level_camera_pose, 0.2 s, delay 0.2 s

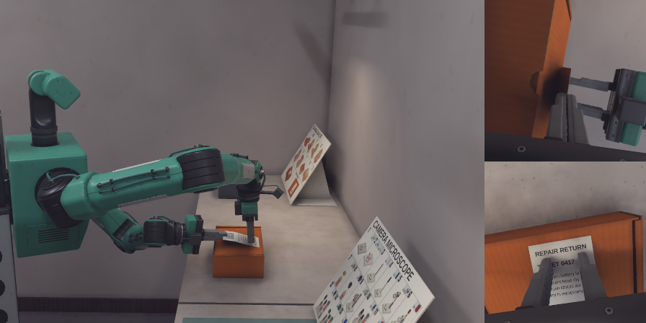R 40 662 1589, 7 100 1, 1 1 -100, 30. L -47 659 1587, 95 13 28, 14 -99 1, 0. Base. Camera 757, 1 26 97, 100 -2 0
R510665647507600501501501400030 L488665647595513528514401501000 B500500500

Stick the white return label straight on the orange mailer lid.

R510670647507600501501501400030
